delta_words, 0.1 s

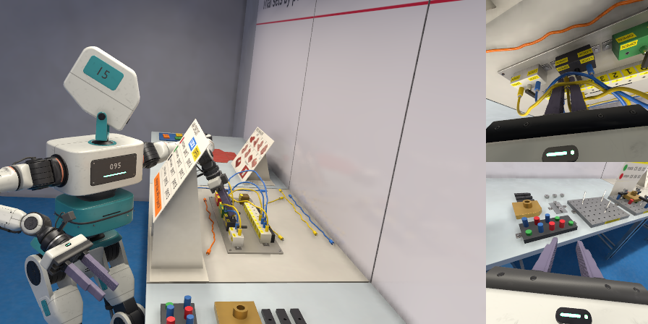R -281 634 987, 83 47 -31, -35 0 -94, 44. L 27 662 1691, 53 85 -4, 6 0 100, 13. Base. Camera 752, 3 25 97, 99 -11 0

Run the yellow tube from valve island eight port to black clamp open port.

R right 0 tipaway 0 L right 1 down 5 close 13 B500500500
